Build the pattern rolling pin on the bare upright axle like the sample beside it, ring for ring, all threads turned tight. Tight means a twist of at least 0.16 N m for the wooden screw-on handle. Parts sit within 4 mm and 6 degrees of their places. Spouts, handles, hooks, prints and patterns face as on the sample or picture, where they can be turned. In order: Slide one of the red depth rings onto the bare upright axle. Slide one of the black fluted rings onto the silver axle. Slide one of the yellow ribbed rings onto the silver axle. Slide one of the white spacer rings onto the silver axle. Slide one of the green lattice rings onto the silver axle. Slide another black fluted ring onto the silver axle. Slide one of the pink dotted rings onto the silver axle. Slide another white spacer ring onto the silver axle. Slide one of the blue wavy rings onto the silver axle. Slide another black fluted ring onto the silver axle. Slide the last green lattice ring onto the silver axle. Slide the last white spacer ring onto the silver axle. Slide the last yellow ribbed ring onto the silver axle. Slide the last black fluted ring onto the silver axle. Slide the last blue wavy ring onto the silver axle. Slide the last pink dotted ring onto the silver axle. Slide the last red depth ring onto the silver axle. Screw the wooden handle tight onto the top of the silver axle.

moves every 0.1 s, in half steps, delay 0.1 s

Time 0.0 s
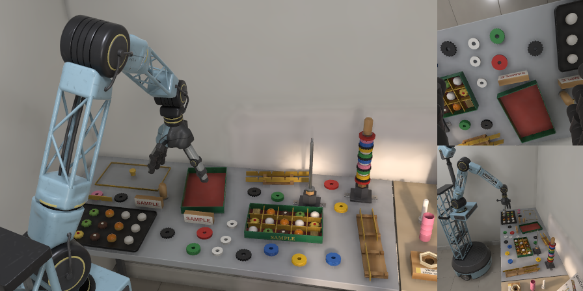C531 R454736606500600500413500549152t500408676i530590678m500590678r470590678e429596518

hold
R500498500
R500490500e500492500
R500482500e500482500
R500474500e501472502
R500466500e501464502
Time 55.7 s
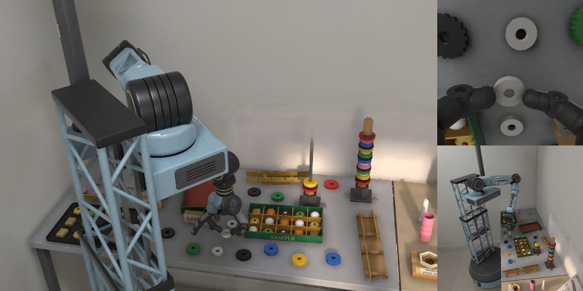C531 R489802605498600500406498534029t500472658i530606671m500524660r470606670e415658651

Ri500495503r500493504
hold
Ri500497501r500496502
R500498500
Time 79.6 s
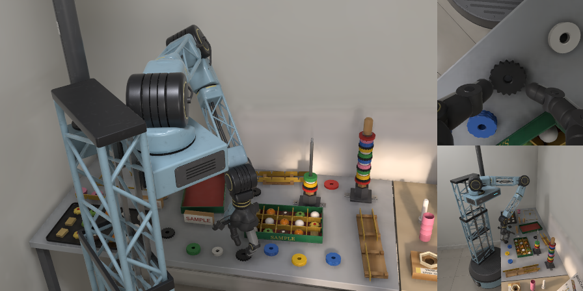C531 R503803586499600501444499583039t500467676i530624657m500529678r470623658e467651658

R500518500t500504501m500497501e496518498
Rt500503501m500498501e498508499
Rt500503501m500497501
R500504500t500505500m500495500
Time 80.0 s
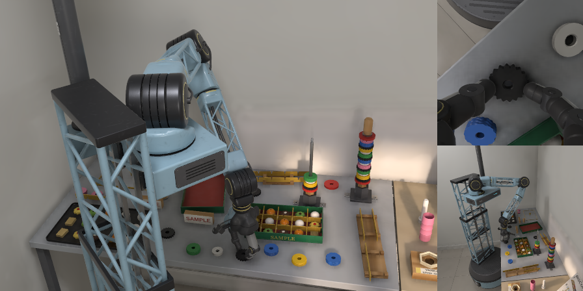C531 R503805586500600501444499583034t500470676i530624657m500527678r470625657e466654658

Rt500505500
Rt500506500m500494500
Rt500506500
Rt500506500m500494500
R502498501t500501499m500497499
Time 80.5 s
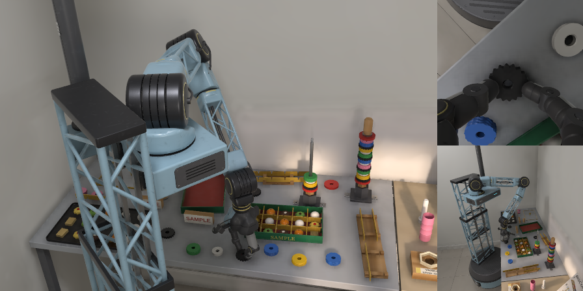C531 R503805586500600501444499583028t500474676i530624657m500525679r470625657e466654658

R502486501t500504498i500498502m500492497r500498502
R504468502500502500500t500507497i500493506m500488495r500494505
R506454505t500509497m500487495r500491508e505456503
R506458507499504502500i500492506r500492507e508456502
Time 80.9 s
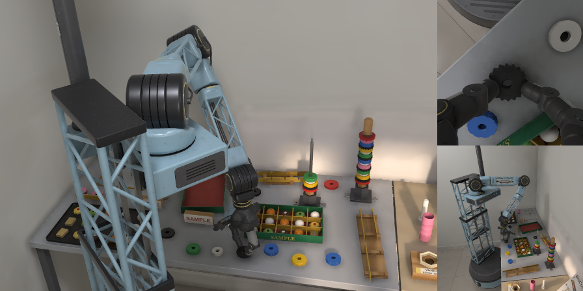C531 R504800586500600502445499583027t500474676i530621660m500524678r470621660e467651658

R506470507499504502500i500492506r500492506
Ri500492506r500492506
R502496501i500492505r500494504
Ri500492505r500498501
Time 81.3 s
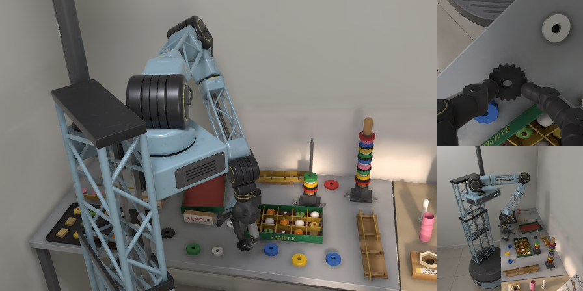C531 R505795587499600501446498584027t500474676i530613666m500524678r470610669e468643658

Ri500492505
R500498500i500492505
R504488502500502500500i500492504r500504498
R508476506500506500500
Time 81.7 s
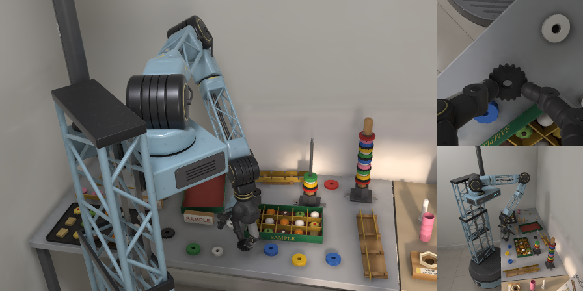C531 R505795587499600501447498584027t500474676i530602673m500524678r470603673e468643658

R517456515500510500500
R527438523500516500500i500496501e524412496
R536424532500522500500r500499500e501410494
R545418541498524499500e469416495
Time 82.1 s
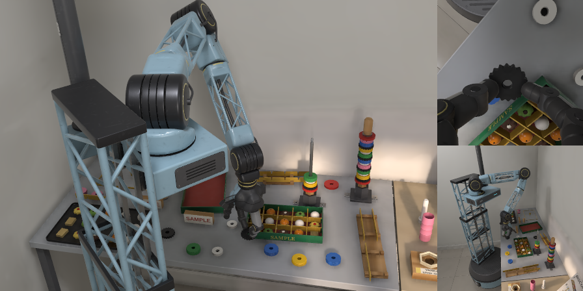C531 R509784591499600502455498589027t500474676i530596676m500524678r470608671e473631658

R548418544498526499500r500497501e464422492
R550422545498530499500r500495503e492410483
R553424547497532501500r500494503e529388469
R557424548500532500500r500494503e545378459
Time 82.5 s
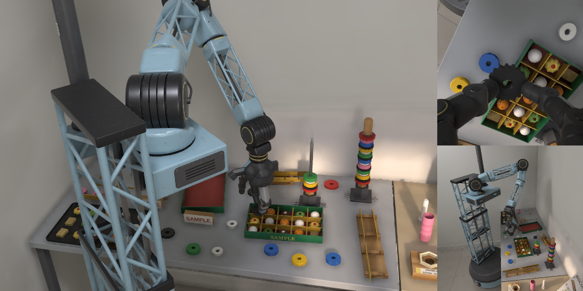C531 R520766601500600500475500597027t500474676i530594676m500524678r470603673e468611656

R559426549500534500500e546384453
R558426551498534499500r500496501e536396450
R560428552498534499500e523412455
R560428552500534500500r500497501e508434464
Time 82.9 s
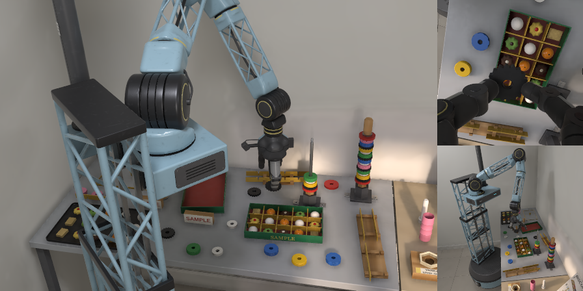C531 R533750612500600500500500600027t500474676i530594676m500524678r470597675e477586646

R562432553500534500500e493456477
R564434553500534500500e483474488
R566442557500532500500
R569450560500530500500
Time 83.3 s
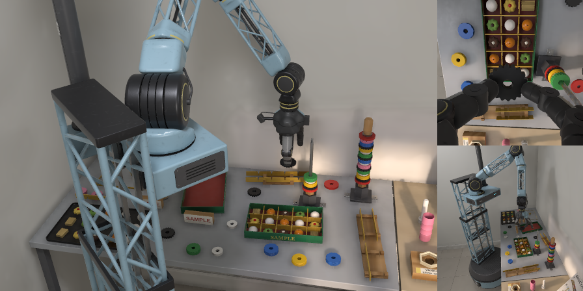C531 R546735624500600500526500597027t500474676i530594676m500524678r470595676e477575640

R572462564500528500500
R575472567500526500500
R569484565500520500500
R560492556501516498500
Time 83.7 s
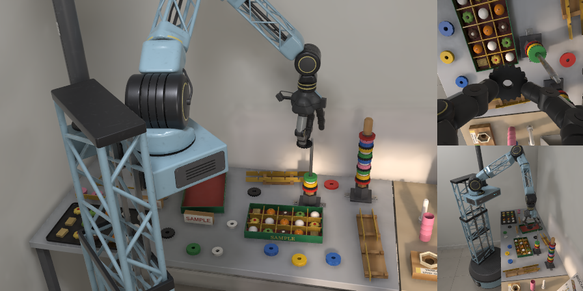C531 R562727638500600499544501590027t500474676i530594676m500524678r470595676e476580643

R543498542503510499500
R526500525503506499500
R514500513
hold
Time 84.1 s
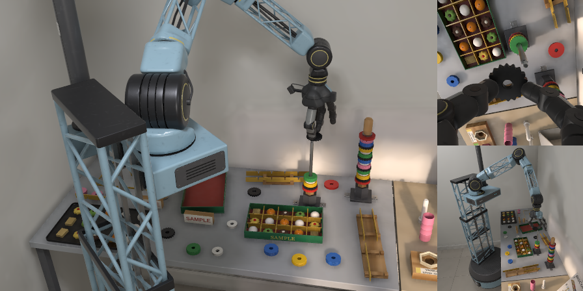C531 R571727646500600500551500586027t500474676i530594676m500524678r470595676e479586645

hold
hold
R498504510
R496510522501498498500
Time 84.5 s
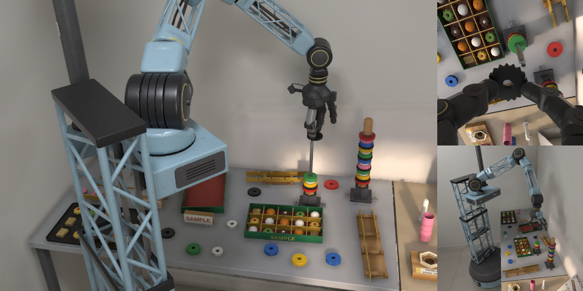C531 R571727646500600500551500586027t500474676i530594676m500524678r470595676e480586645

R494516532499494497500
R493520534497492497500
R494526522
R498528508501498498500
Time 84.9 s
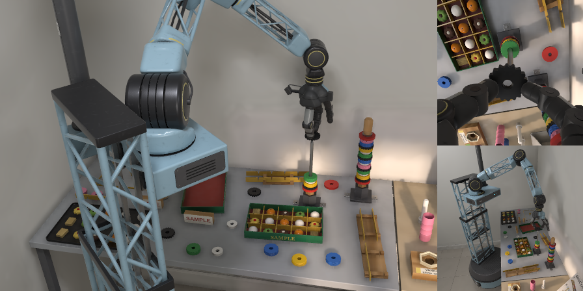C531 R570730652502600499548500588027t500474676i530594676m500524678r470595676e477590647

R503528499
R501528498
R498530499499500497500
R497532501496500494500
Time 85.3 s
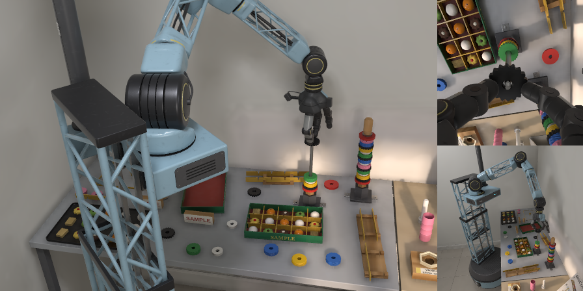C531 R570737653503600499547500588027t500474676i530594676m500524678r470595676e478594649

R494536504492500483500
R491544505487500472500
R489546506483500466500
R489548506481500465500
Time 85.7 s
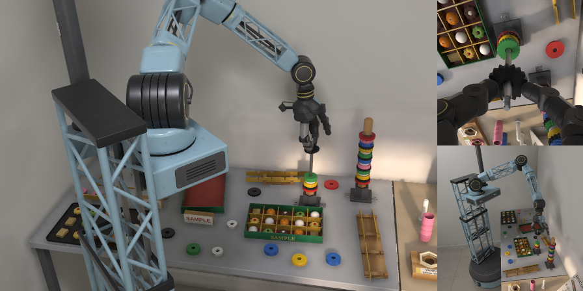C531 R569746654517598492547499588027t500474676i530594676m500524678r470595676e470603653

R489550504483500466500
R492550503484500468500e410602514
R494556504490500478500e453578507
R499564502e491564505
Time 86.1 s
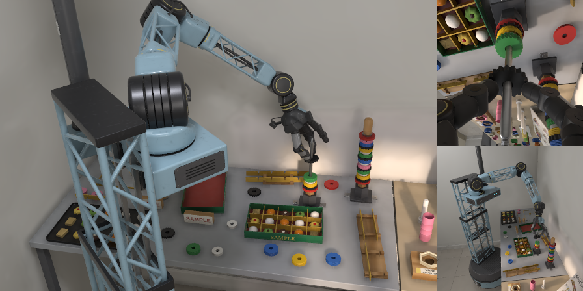C531 R567756655539590480547500588027t500474676i530594676m500524678r470595676e449624658

R502568496499498497500e507552503
R501564498
R497548501
R500530500
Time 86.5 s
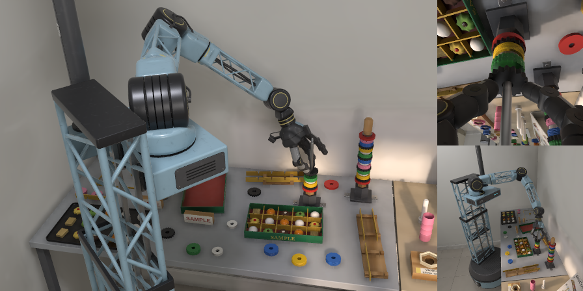C531 R567770655541589479547500588027t500474676i530594676m500524678r470595676e449636659

R500514500
hold
hold
hold
Rt500507498i500503499m500489497r500503499
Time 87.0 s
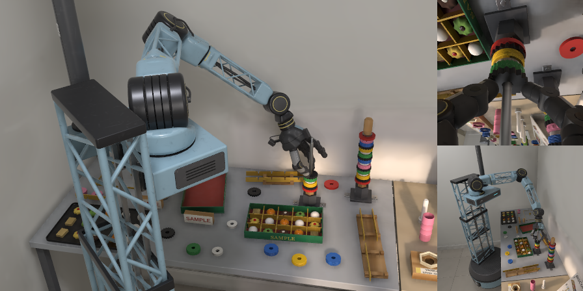C531 R567773655541589479546499589027t500474676i530594676m500524678r470595676e449639659

R500500500t500501499i500512494m500497498r500513493
Rt500493500i500522488m500506500r500521488
R500498500t500499500i500521487m500501500r500526483
R489494504t500495500i500516489m500505500
R476490509t500493500i500512491m500506500r500510492
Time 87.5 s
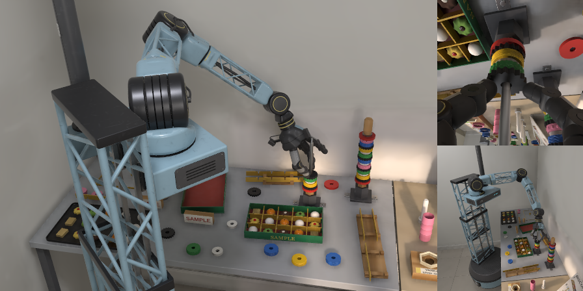C531 R567772655541589479546499589032t500471676i530613666m500527678r470615665e449639659

R454488514499498502500t500490500m500509500
R433488517501494503500t500489500m500511500
R412490519501486503500t500490500m500511500e436456490
R398494517501482503500e435452488
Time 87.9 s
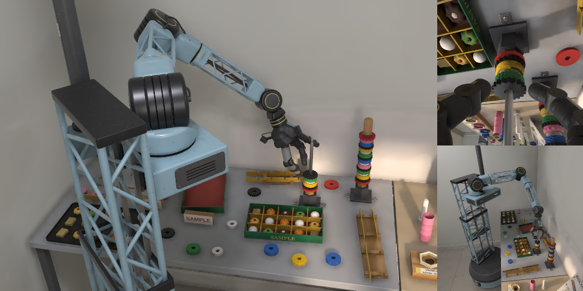C531 R558770658540589481545499590049t500463676i530624657m500535678r470624657e441635658

R393496517502480505500m500504500
R393498517501476507500
R394500515501474507500
R393502513501472507500e471434482
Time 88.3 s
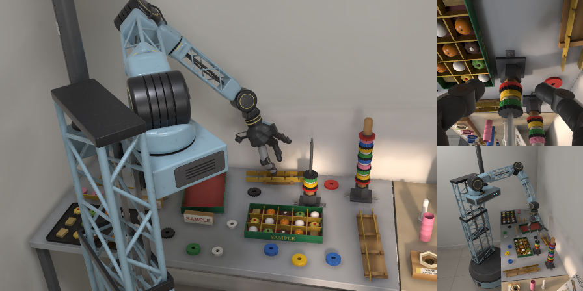C531 R535769662540591488529499596062t500457676i530625657m500542678r470625657e428623655

R393502513501472507500e488430483
R395502513501470507500e500430485
R400504511498470508500e529430489
R404506507498470508500e562426493
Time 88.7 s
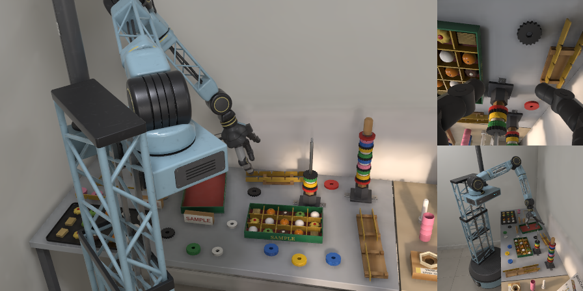C531 R511770665538593498508499600062t500456676i530625657m500542678r470625657e424608651

R408506508500470509500e592428496
R404506507498470510500e597442496
R387506516499462511500e579454495
R392504514499464511500e534474493
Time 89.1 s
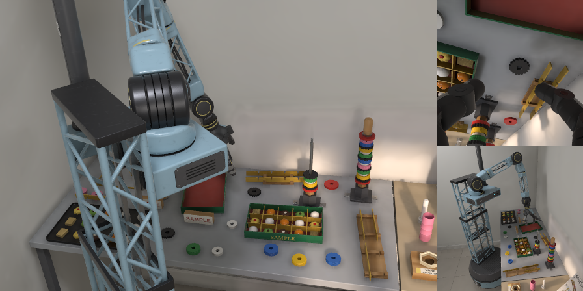C531 R491771667532595504485501599062t500456676i530625657m500542678r470625657e439595650

R395508509498464510500e506490496
R398508511496464509500e490494498
R400508511496464509500e478498496
R400508511496464509500
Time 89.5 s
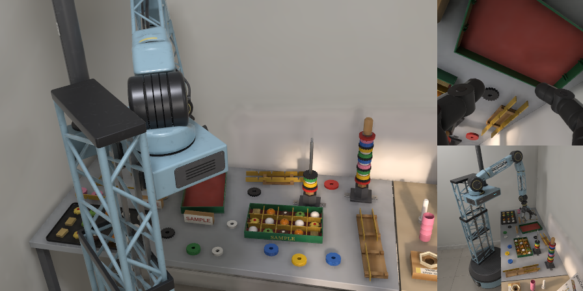C531 R467773670524596511458500591062t500456676i530625657m500542678r470625657e440591649

R398508511496466509500
R399510509494466508500
R397510508494464508500
R397510510495464506500
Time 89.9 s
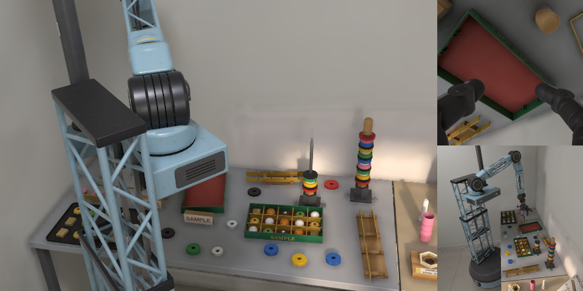C531 R448774672516598512438500579062t500456676i530625657m500542678r470625657e429592647

R397512510495464506500
R394512511493464506500
R394512511494466504500e400522468
R392512510494468504500
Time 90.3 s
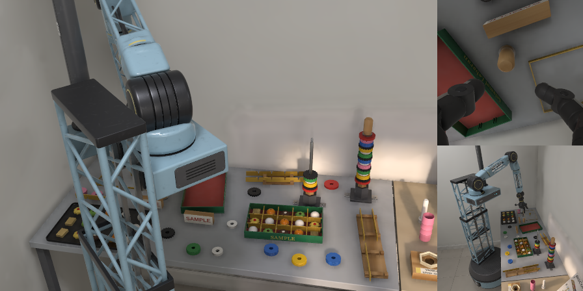C531 R422777674507599510417500556062t500456676i530625657m500542678r470625657e410596642

R394514511494468504500
R394514511494468504500
R392516510494470504500e428534465
R394518511495472502500e439538470
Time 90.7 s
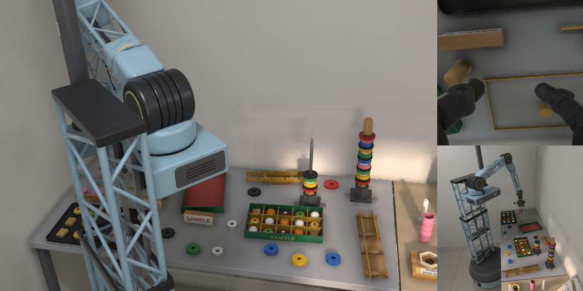C531 R398780676503600506406501534062t500456676i530625657m500542678r470625657e390602634

R397520510495474502500
R394524511495476502500
R401528510497480503500e463546481
R413530508497484501500e484544497
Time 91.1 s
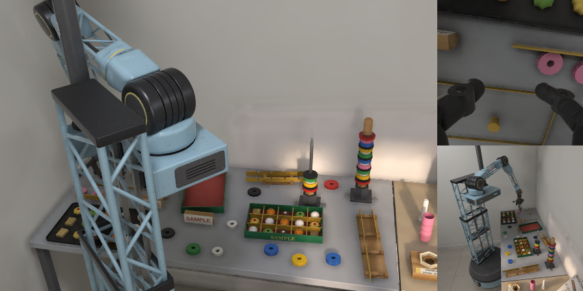C531 R375785679501600502401501514062t500456676i530625657m500542678r470625657e376612626

R435528508497488501500e497536505
R460522506499492502500e501528507
R479514502e504514506
Re507504508
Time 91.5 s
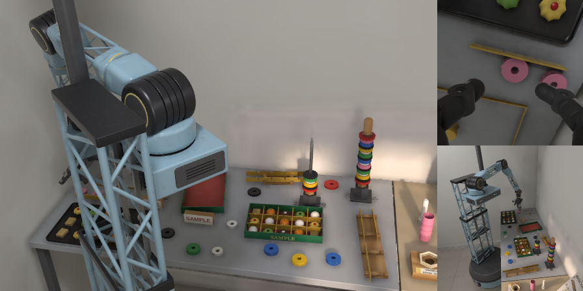C531 R360791680501600500400501504062t500456676i530625657m500542678r470625657e373621626

hold
R500498500
hold
hold
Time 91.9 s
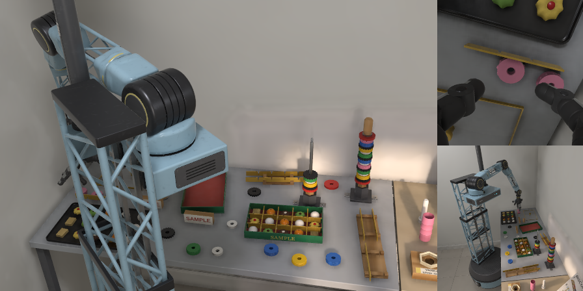C531 R359792680500600500400500504062t500456676i530625657m500542678r470625657e373621627

R500508500t500502500m500498500
R500520500499502502500i500499500m500497500
R498538499501506503500t500505499i500496503m500492499r500497502
R498550499500510504500t500501500i500501500m500499500r500500499
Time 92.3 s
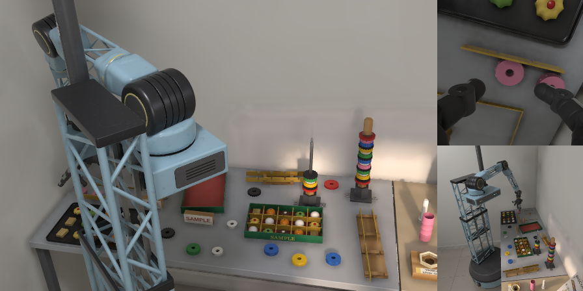C531 R359795681499600500400499505059t500457676i530624658m500540678r470625657e374623627

R501552498500508504500r500501499
R502544501t500501501m500499501
R501532498t500505500m500495500
R499520497m500495500
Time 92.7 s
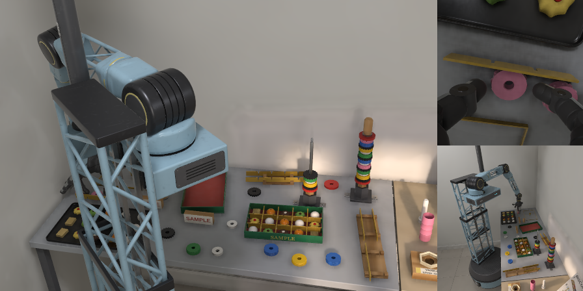C531 R359806680497600500401498510056t500459676i530624657m500538678r470625657e375632629

Rt500505500m500495500
R501504498t500505500m500495500
Rt500505500m500495500
Rt500501500m500499500
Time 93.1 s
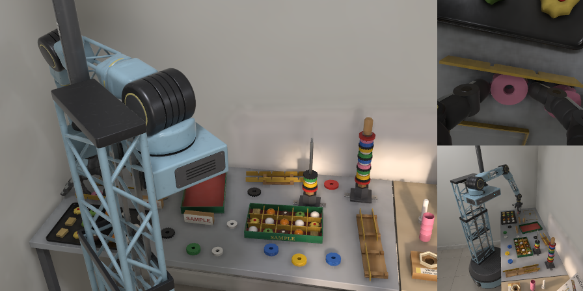C531 R359807680498600500401498510046t500463676i530624657m500532678r470625657e374635629

Rt500503500i500499501m500496499r500498501
Rt500506499i500494505m500491498r500494505
R500502500t500508498i500493506m500488497r500493506
R502494501i500492506r500492506
R506484501t500509498i500492506m500489497r500492506e511482509
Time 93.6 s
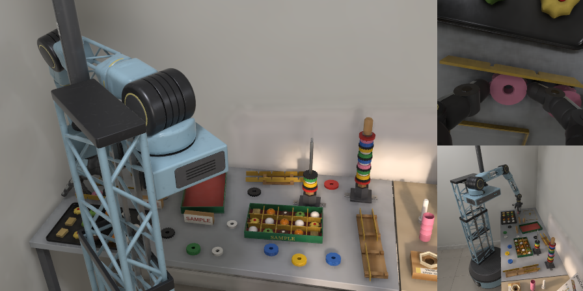C531 R359807680498600500400498510044t500463676i530620661m500530678r470620661e374635629

R520468500t500509498i500492506r500492506e518462513
R530460501i500492505r500492505e522454514
R529466500i500492505r500492505e519460511
R522478499i500492505r500492505e516474509
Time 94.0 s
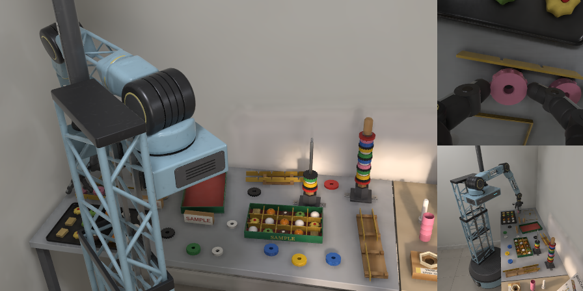C531 R362802680497600500400497510043t500464676i530612667m500530678r470612667e377628631

R512490499i500492505r500492505e505488503
Ri500492505r500492505e500498500
Ri500492504r500493503
hold
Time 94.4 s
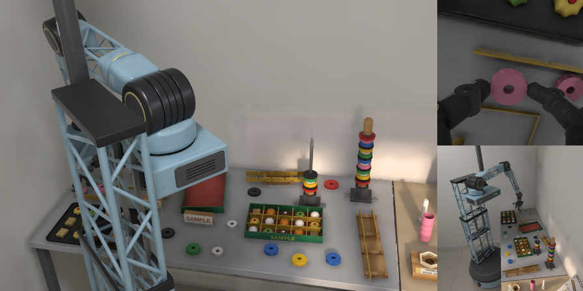C531 R365798680497600500401497510043t500464676i530601673m500530678r470601674e379625632

R503498499
R512492499i500498501r500498501
R525482498500498500500
R548468496e520462509
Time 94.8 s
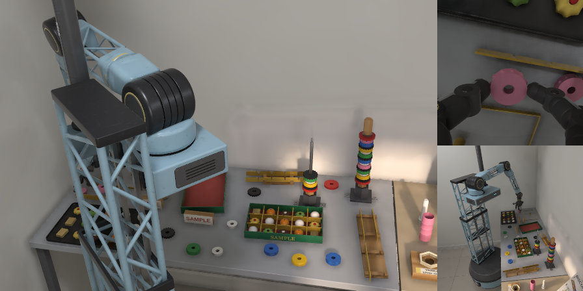C531 R366798680497600500401497510043t500464676i530596676m500530678r470596675e380624632

R570458492500498500500e535448516
R586452491500496500500
R599450490e560436523
R603452490498496499500e564442523
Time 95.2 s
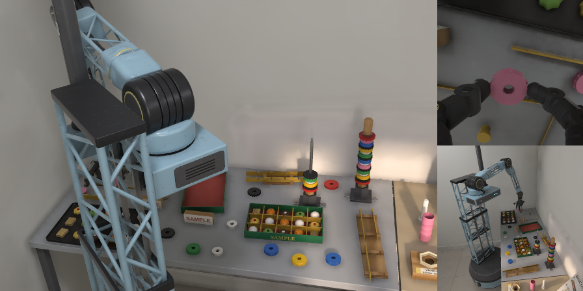C531 R380790679497600501400497507043t500464676i530595676m500530678r470595676e388613636

R603454490498494499500e575440523
R604456488e581444524
R605456487498496499500e574448516
R603458488499494497500
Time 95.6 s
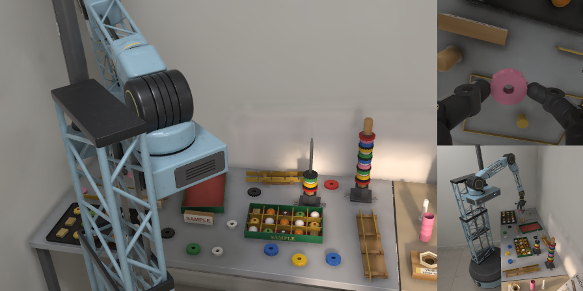C531 R403779677497600500400497504043t500464676i530595676m500530678r470595676e405600642

R603460488501494498500
R605460487500494500500
R607460487498494499500
R607462488498494499500
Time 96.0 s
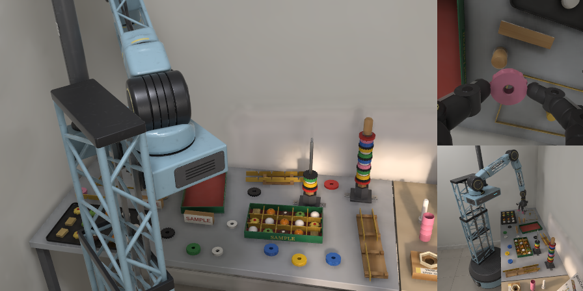C531 R425770674497600501400497499043t500464676i530595676m500530678r470595676e424589645

R605462487498494499500
R608464486498494499500
R607462488500494500500e570466491
R605464487500494500500
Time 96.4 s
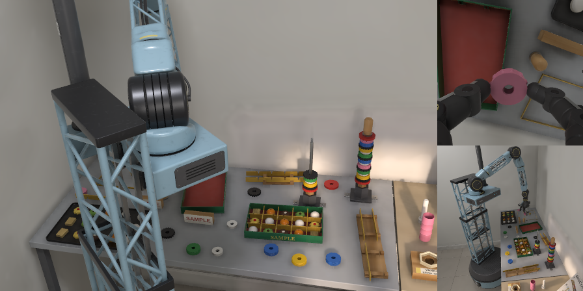C531 R449762672498600500400498494043t500464676i530595676m500530678r470595676e443580644

R605464487498496499500
R606464485498496499500
R606464485500494500500e559472481
R606466485500494500500e559476481
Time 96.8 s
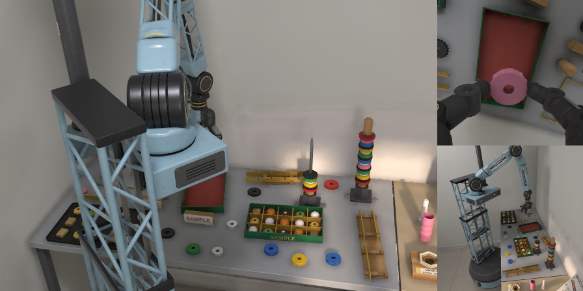C531 R472754669497600500401497490043t500464676i530595676m500530678r470595676e459573641

R605466487500494500500
R607466487
R608466486498496499500e539484483
R606466485498496499500e533486485
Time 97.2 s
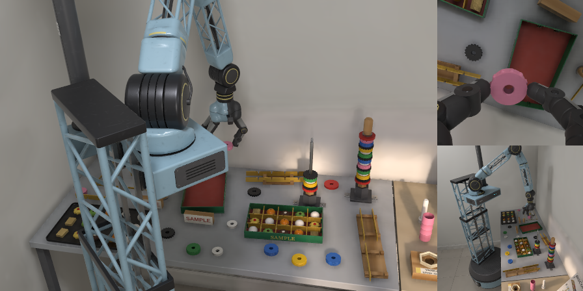C531 R495746666497600500401497486043t500464676i530595676m500530678r470595676e473568636

R605466487501496498500e544486481
R608466486501496498500e547488480
R609466484e532494488
R606466485500498500500e528498491
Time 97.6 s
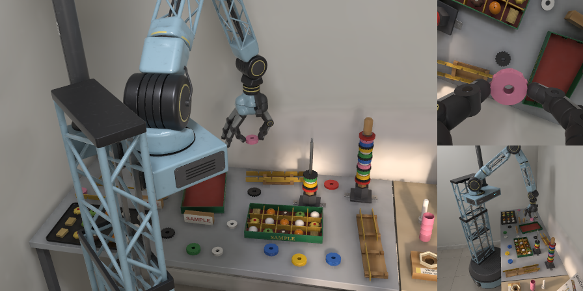C531 R519739663497600500402497483043t500464676i530595676m500530678r470595676e482565632

R605468487e539500487
R608470486e547500484
R608470486e547502484
R599476486e535512496
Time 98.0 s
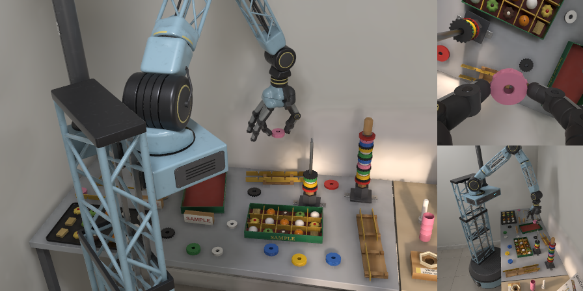C531 R542732660497600500402497482043t500464676i530595676m500530678r470595676e491564629

R586484489e522520506
R562492493
R540498494
R520500496
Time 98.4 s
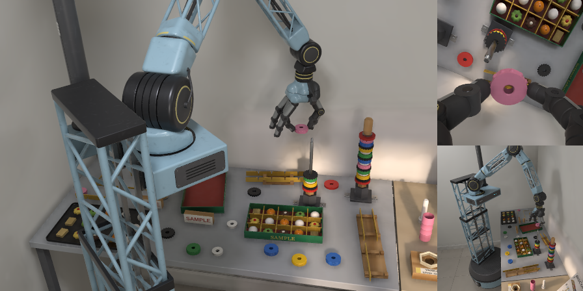C531 R561728658497600500402497482043t500464676i530595676m500530678r470595676e498568629

hold
hold
hold
R507504494500496500500
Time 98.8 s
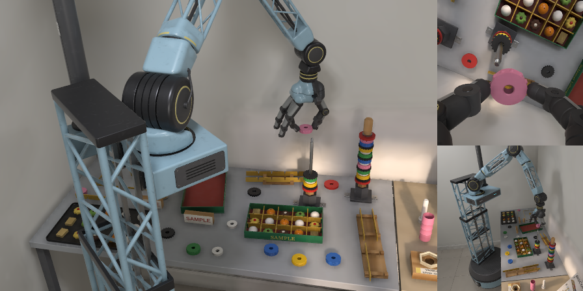C531 R563728657497600500402497482043t500464676i530595676m500530678r470595676e499568629

R515508487500490500500
R520512485500478500500
R520514485500470500500e521510497
R515516487500472500500e511516505
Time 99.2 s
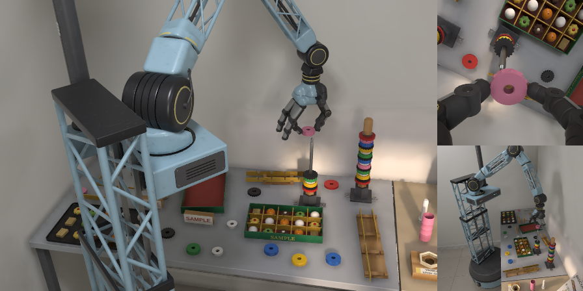C531 R566730655497600499404497473043t500464676i530595676m500530678r470595676e502569628

R510520492500478500500e510516507
R506524496500486500500
R503526497
R500526500501500498500
